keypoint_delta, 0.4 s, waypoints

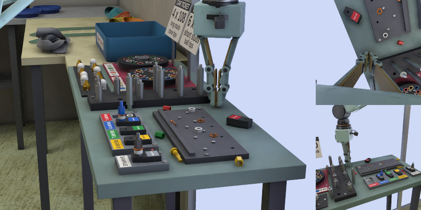R 153 380 1309, 0 100 0, -97 0 24, 3. Camera 1208, 0 29 96, 100 0 0

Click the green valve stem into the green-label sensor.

R493392494495499502503499499
